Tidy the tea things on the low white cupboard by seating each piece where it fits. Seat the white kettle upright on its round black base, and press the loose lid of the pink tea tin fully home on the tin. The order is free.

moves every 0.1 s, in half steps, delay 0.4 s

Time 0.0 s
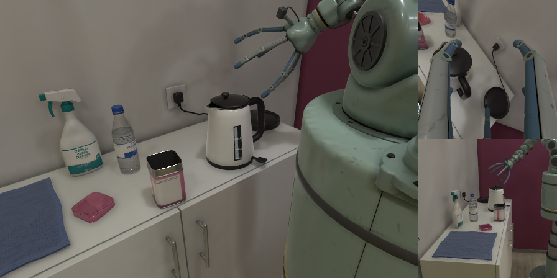C528 R532552454431562537563526573182t500400692i595469692m559581692r441581692l405469692e595465389

hold
R493490495498500496500
R486478489497502490500
R472460481497502481500
R461446473495504473500
R452438464493506470500
R451444462493506465500
R448460461493506465500
R448478464493506465500
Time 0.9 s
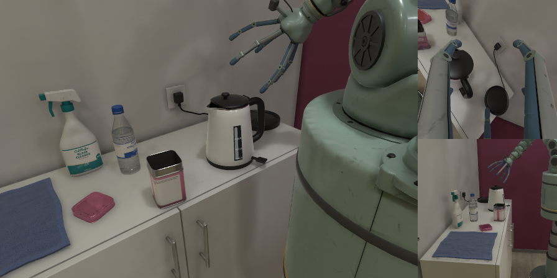C528 R527545450440571536567520572182t500400692i595469692m559581692r441581692l405469692e585451386

R448504464493506465500
R449528466493506465500
R449554466491504466500
R454570468493504470500
R464570474494504476500
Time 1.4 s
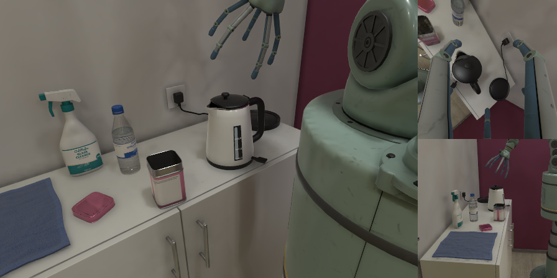C528 R515539439471589534575499566182t500400692i595469692m559581692r441581692l405469692e546431376

R475554482496504484500
R486532489498502492500
hold
hold
hold
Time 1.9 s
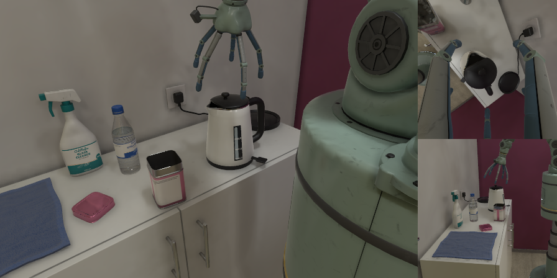C528 R506554432494595530576485563182t500400692i595469692m559581692r441581692l405469692e514442371

R500504500
R500522500499500498500t500506500i494502500m497495500r503495500l506502500
R503544501t500512500i489504500m493491500r507491500l511504500
R505564504t500511500i489503500m493491500r507491500l511503500
R509574509t500508500i490503500m494491500r506491500l510503500
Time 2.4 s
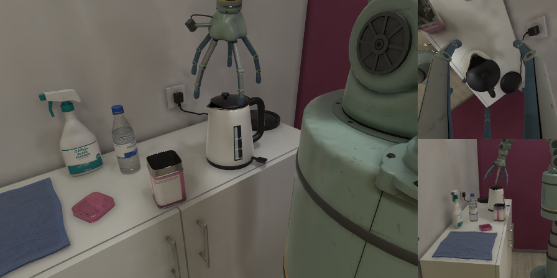C528 R506555432494595530576485563182t500400692i595469692m559581692r441581692l405469692e512443371

R513580507t500505500i496501500m498497500r502497500l504501500
R514576511t500505500i496501500m498497500r502497500l504501500
R514564509t500503502i488504502m492489502r508489502l512504502
R512550505t500497500i499500500m499499500r501499500l501500500
R506528503t500499499i501500499m501501499r499501499l499500499
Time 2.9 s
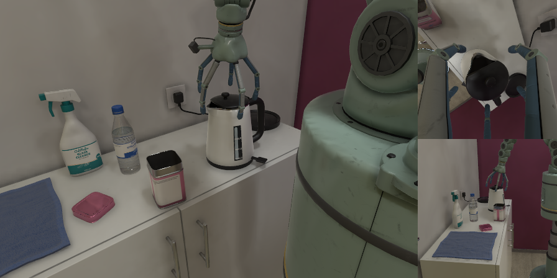C528 R508572433495595529576485563156t500416692i579474692m549568692r451568692l421474692e513453381

Rt500513500i484505500m490487500r510487500l516505500
Rt500502499i502499499m501501499r499501499l498499499
Rt500497499
Ri511496499m507510499l490497499
Rt500499500i503499500m502503500l497499500
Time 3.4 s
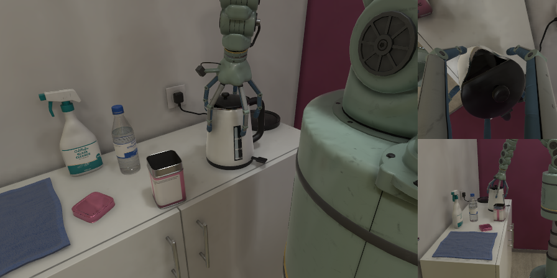C528 R510583434495595530576484563139t500421692i570477692m544560692r456560692l430477692e516460389

Rt500509500i495502500m497496500r503496500l505502500
Rt500511500i495501500m497496500l505502500
Rt500505500i496501500m497496500r503495500l505501500
Rt500499500i495502500m497496500r503496500l505502500
Rm497496500r503495500
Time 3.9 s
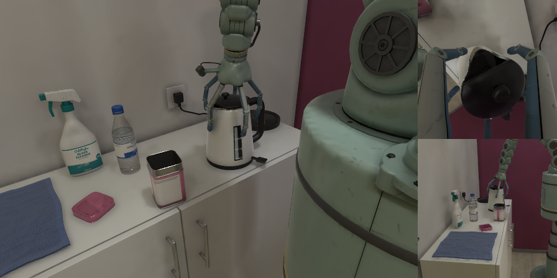C528 R510583434495595530576484563146t500421691i576475692m547565692r453564691l424475692e516460389

Rt500501500i495502500m497496500r503495500l505502500
Rt500503500i495502500m497496500r503495500l505502500
Rt500504500i495502500m497496500r503495500l505502500
Rt500504500i499500500m497496500r503495500l500500501
Rt500504500m500499500r500499500
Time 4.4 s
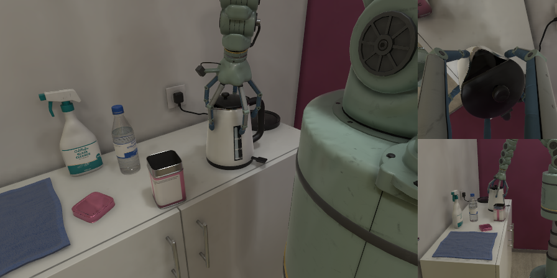C528 R510583434495595530576484563131t500426691i568478691m542558691r459556691l432478691e516460389

Rt500506500i490503500m494492500r506491500l512504500
Rt500521500i468510498m481474498r519474498l533511498
Rt500535497i450516492m469458492r531458491l551517492
Rt500540496i445518490m466454490r533454489l556518490
Rt500539495
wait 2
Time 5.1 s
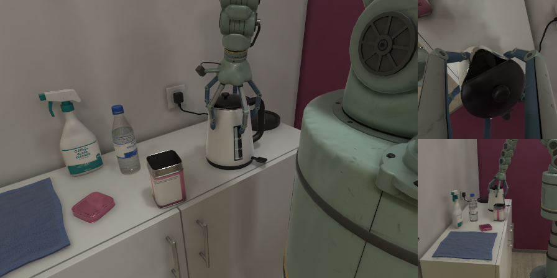C528 R510583434495595530576484563121t500431691i565479691m539554691r462552691l434479692e516460389

hold
R498480501
R499458503
R505436518
R517422532502502499500
R531438560502504499500
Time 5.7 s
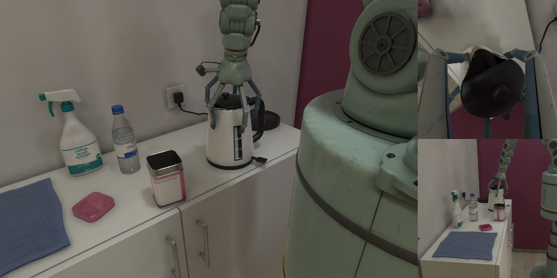C528 R510582434495596529576485564120t500431691i564479691m539553692r462552691l435479692e516460388

R542464582502506499500
R550486596502508499500
R552490599504508500500
R552492597504508500500
R551494598503508501500
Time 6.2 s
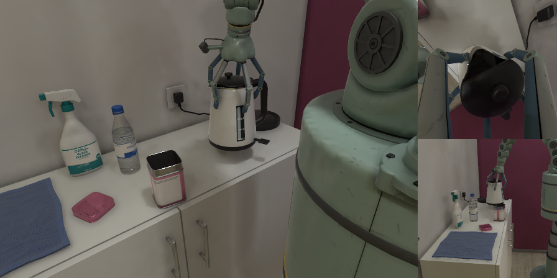C528 R516569445495596529577485562120t500432691i564479691m539553692r462552691l435479692e519454389

R550494600503508501500
R549496599504508500500
R547496599505506502500
R546494598505506502500
R543494588504508500500e540550556
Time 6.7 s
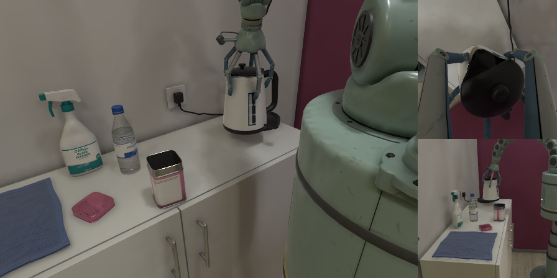C528 R529569471498596528581485556120t500432691i564479691m539553692r462552691l435479692e536464406

R538496577504506500500e519546549
R530502563504504500500i445516490m468455490r532455489l555517490e510552540
R526506550504504500500i445516490m468455490r532455489l555517490e506558529
R516508530i445516490m468455490r532455489l555517490e498546517
R502504512i445516490m468455490r532454489l555517490
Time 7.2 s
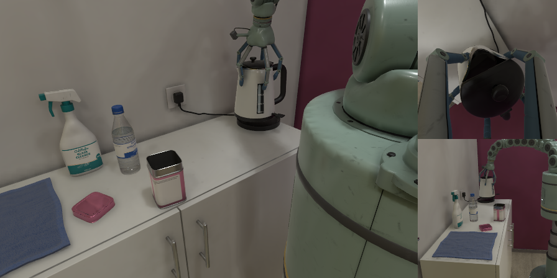C528 R542570497499596529585486550120t500432691i564479691m539553692r463552691l435479692e551480423

R497496504503500496500i445516490m468455490r532455489l555517490
R501492497i445516490m468455490r532455489l555516490
Ri445516490m468455490r532455489l555516490
R498498496i445516490m468455490r532454489l555516490
R504510495i445516490m468455490r531454489l555516490
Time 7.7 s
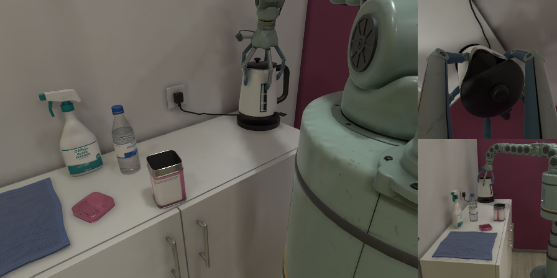C528 R546572503500595530586485549120t500432691i564479691m539553692r462552691l435479692e551492427

R506518495i445516490m468455490r531454489l555516490
R504518498i445516490m468455490r531454489l555516490
R501512497i445516490m468455490r531454489l555516490
R498510496i445516490m468455490r531454489l555516490
R499504498i445516490m468455490r531454489l555516490
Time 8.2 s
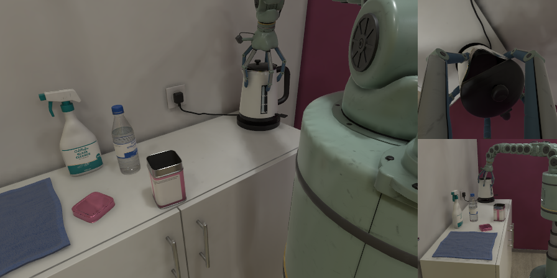C528 R546576502500595530586484549120t500432691i564479691m539553692r463552691l435479692e551492427

R500500500i445516490m469455490r531454489l555516490
Ri445516490m469455490r531454489l555516490
Ri445515490m468455490r531454489l555516490
Ri445515490m468455490r531454489l555516490
R500502500t500522500i468509498m482474498r518474497l532509498
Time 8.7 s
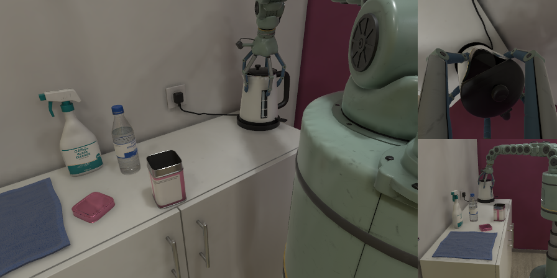C528 R546579502500595530586484549120t500432691i564479691m539553692r463552691l435479692e551494427

Rt500502500i497501500m498498500r502498500l503501500
R499500498t500499500i501500500m500501500r500501500l499500500
Rt500499500i501500500m501501500r499501500l499500500
R499500498t500498500i501500500r499501500l499500500
Rt500498500i502500500m501501500r499501500l498499500
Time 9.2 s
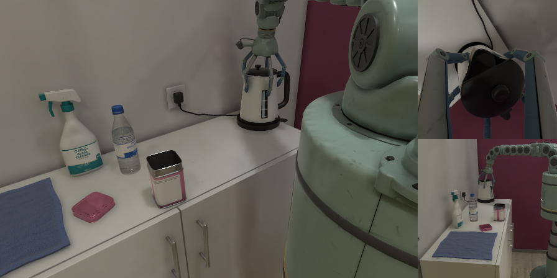C528 R546579502500595530586484549122t500431691i565479692m539554692r462552691l434479691e551494428

Rt500493500i507498500m504506500r495507500l493498500
Rt500490500i512496500m508511500r492511500l488496500
Rt500487500i514495500m509513500r491513500l485495500
Rt500488500i515495500m509513499r491513500l485495500
R497492499t500489501i515495500m509512500r491513500l485495500
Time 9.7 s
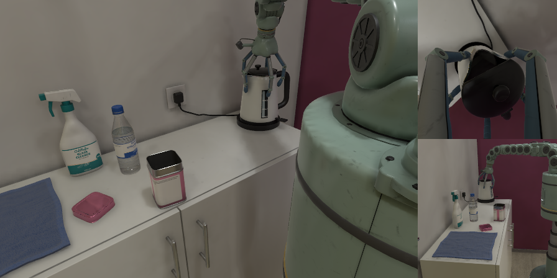C528 R546579502501595530586484549132t500426691i570477692m542558692r459557692l429477691e551493427

R495474498t500490501i510497500m507510500r492511500l491497500
R489452497
R485432497t500495499
R482418496
R487412496
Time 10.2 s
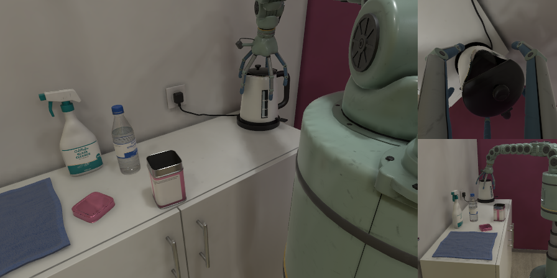C528 R545577502501595530586484549182t500405692i595469691m558580692r443579692l405469691e551491427

R492420497
R496436497498500501500
R496458502
R499484498e498510505
R502500499e500498500
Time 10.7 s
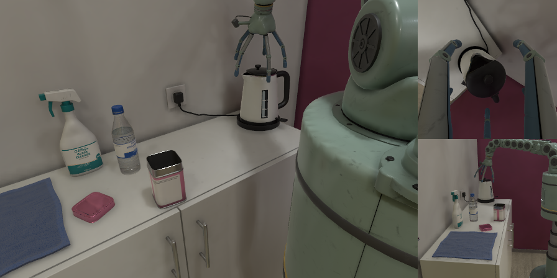C528 R542556501501595531586484549182t500400691i595469692m559581692r441581692l405469692e548479425

Re499494498
hold
hold
hold
R503498501
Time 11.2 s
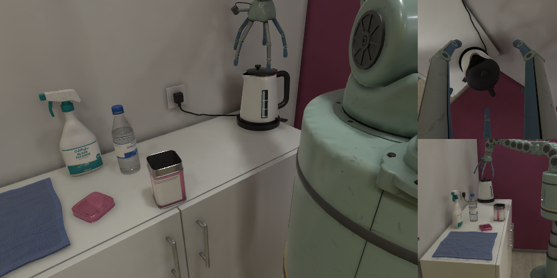C528 R542551501500595530586484549182t500400691i595469692m559581692r441581692l405469692e548480425

hold
hold
hold
hold
R486500489500498500500t500503500i498501500m498498500r501498500l502501500
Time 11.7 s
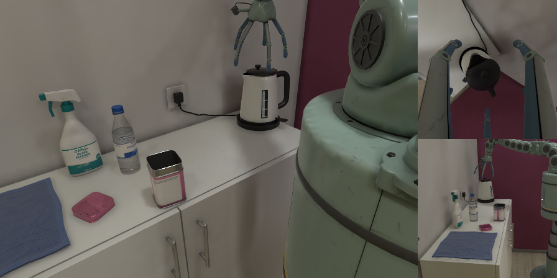C528 R542551501500595530586484549182t500400691i595469692m559581692r441581692l405469692e548481426

R474500475500494500500t500509500i493502500m495493500r505494500l507502500
R459498456500492500500t500512500i489504500m493491500r507491500l511504500e494432463
R440498441501488502500t500510500i490503500m494491500r506491500l511503500e483434450
R429500429499486503500t500506500i490503500m494491500r506491500l510503500
R425500421499484503500t500504500i490503500m494491500r506491500l510503500
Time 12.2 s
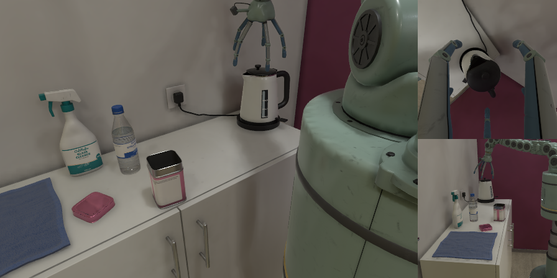C528 R539551499500595530585484550179t500405691i591470692m556578692r443578692l408470692e548475423

R418500421499484503500t500505500i490503500m494492500r506492500l510503500
R418502421499484503500t500507500i490503500m494491500r506491500l510503500
R417500419497484504500t500508500i490503500m494491500r506491500l510503500
R417500419496482502500t500508500i490503500m494491500r506491500l510503500
R417498422498482501500t500508500i489503500m494491500r506491500l510503500
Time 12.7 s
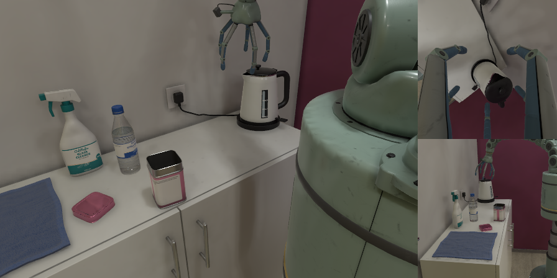C528 R521551480495595531578484560145t500418692i573476692m545562692r455562692l427476692e536458408

R416500420498484501500t500509500i496501500m498497500r502497500l504501500
R417498422499484503500t500509500i496501500m498497500r502497500l504501500
R418502421498484501500t500501500i499500500m499499500r501499500l501500500
R418502421498482501500t500506500i484505499m490487499r510487499l516505499
R417500422499482503500t500501500i499500500m499499500r501499500l501500500
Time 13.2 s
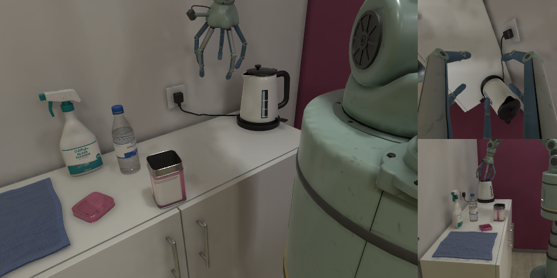C528 R498551459488595530568486572114t500432692i558481692m536549692r464550692l441481692e518450392

R417500422499484503500t500504500i499500500m500499500r500499500l501500500
R418502421498484501500i507498500m504506500r496506500l493498500
R417504422498484501500
R418506421498484501500
R420512420499484503500
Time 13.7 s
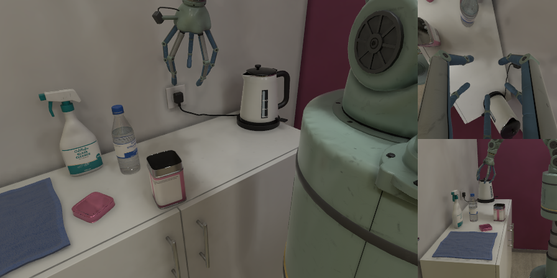C528 R476551438482594528557487581102t500439692i553483692m532545692r467545692l447483692e504446376

R419516422499484503500
R420522424499484503500
R420524424499484503500
R420530424499484503500
R421534426499486503500
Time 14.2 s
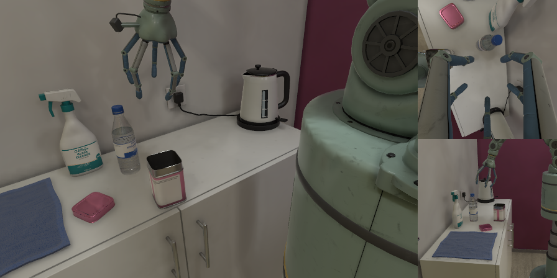C528 R454553416477594525545488589105t500440692i556482691m534547692r465548692l444482691e492447361

R424540427499486503500
R423540425499486503500
R425546429499486503500
R430558435499486503500
R446578447499488503500
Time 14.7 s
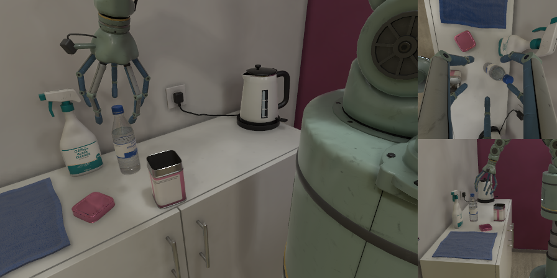C528 R433562396473594521533488594106t500440692i556482691m534547692r465548692l444482691e481455349

R456592462499490503500
R473604478499492503500
R487608493499494503500
R496596497499496503500
R498574501
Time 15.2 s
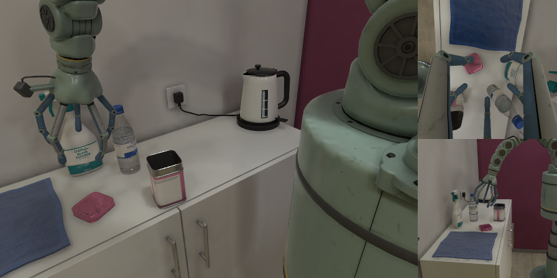C528 R416580380471594518522488597106t500440692i556482691m534547692r465548692l444482691e472470344

R499546503
hold
R499504503
hold
hold
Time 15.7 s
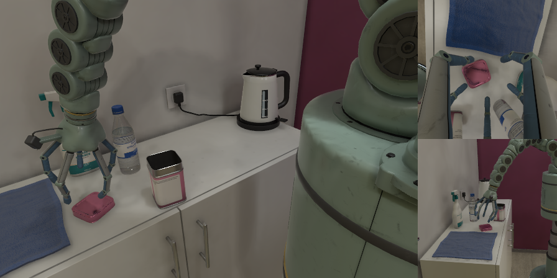C528 R414601379469594517519489598106t500440692i556482691m534547692r465548692l444482691e468486351

hold
hold
hold
R498500501
hold
hold
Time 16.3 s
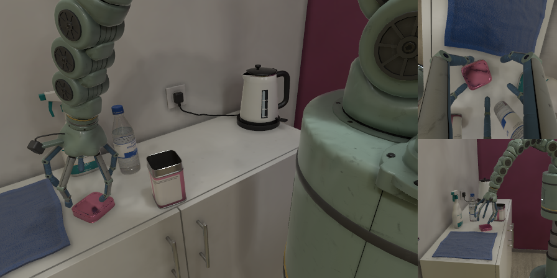C528 R414602379469594517519489597106t500440692i556482691m534547692r465548692l444482691e468487351

hold
Rl515505500
Rl509503503
Rl518506498
Rl518506497
Rl518506497
Rl517506496
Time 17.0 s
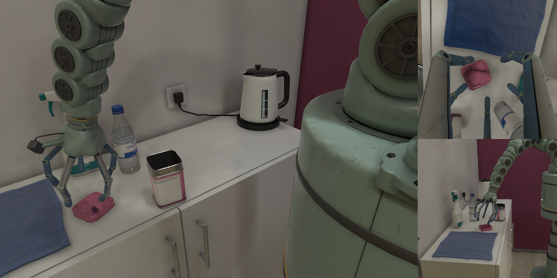C528 R414602379469594517519489597106t500440692i556482691m534547692r465548692l452484692e467487351

Rl517505495
Rl516505494
Rl516505493
Rl515505493
Rl514504494
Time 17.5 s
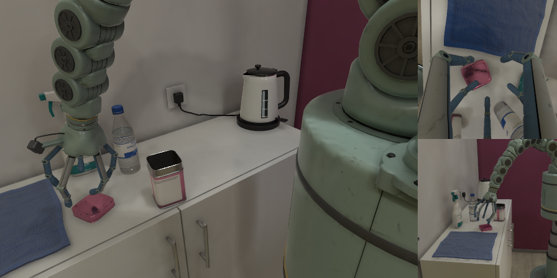C528 R414602379469594517519489597106t500440692i556482691m534547692r465548692l479493688e467487351

Rl512504495
R500502500l511504495
R500518500l511504495
R500536500l509503496
R500548500
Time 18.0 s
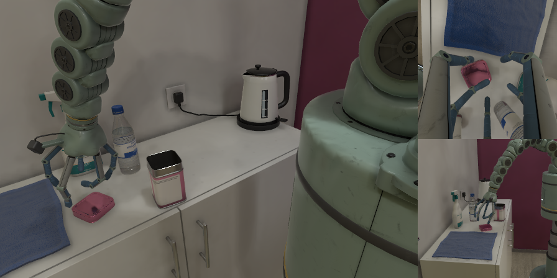C528 R414602379469594517519489597106t500440692i556482691m534547692r465548692l506502677e467487351

R499552498
R500544500
R502532499
R502518499501498502500
hold
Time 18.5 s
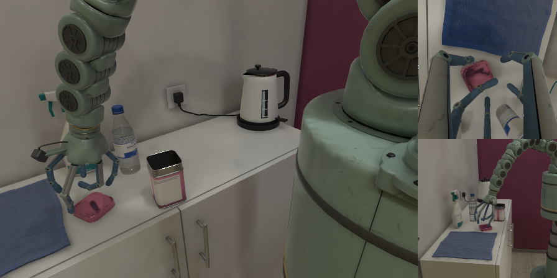C528 R414610379469594517519489598106t500440692i556482691m534547692r465548692l518506671e465494354

hold
hold
Rt500511500r507490500
hold
hold
